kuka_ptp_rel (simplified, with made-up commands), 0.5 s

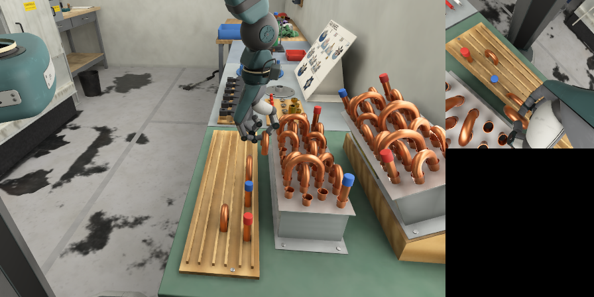R joints 9 49 102 29 -157, 555 -110 128, 50 -33 -80, -67 43 -60, 2, tips 18 34 106, 19 58 108, 7 45 63. Torso joints 847. Base. Camera 194 -584 468, 39 75 -53, 89 -46 -1

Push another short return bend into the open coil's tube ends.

PTP_REL {A1 2.10, A2 3.65, A3 -8.99, A4 5.33, A5 -2.10}
GRIP(0.0)
